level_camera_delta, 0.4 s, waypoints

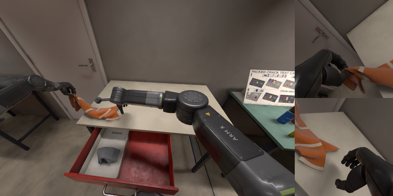R -164 468 461, 0 100 3, -19 -3 98, 45, tips 15 17 124, 21 77 125, 4 77 125, -12 77 122, -27 80 110. L -517 412 537, 2 99 17, -10 17 -98, 2, tips 18 -43 123, 22 -62 125, 8 -59 128, -12 -53 122, -28 -56 109. Base. Camera 711, 0 63 78, 100 0 0

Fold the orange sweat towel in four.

R500500500500500500501t500500500i500500500m500500500r500500500l500500500 L545500535500508500498t504464477i498519492m497517492r500500500 B500500537
